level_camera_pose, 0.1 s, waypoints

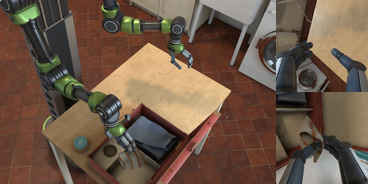R 17 1102 559, 55 71 -44, 55 -71 -44, 0, tips 0 -9 147, 12 6 148, -12 7 147. L 308 1161 1103, 50 76 -41, -73 63 27, 45, tips 0 32 146, 12 -30 147, -12 -30 147. Base. Camera 1323, 4 79 62, 100 -5 0
R504775390555571456555429456000t500500500i500500500m500500500 L577790526550576459427563527045t500500500i500500500m500500500 B500500500

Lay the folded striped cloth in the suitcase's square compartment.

R511778384545582463563442448000t500515493i500489495m500489495 Lt500499500m500501500
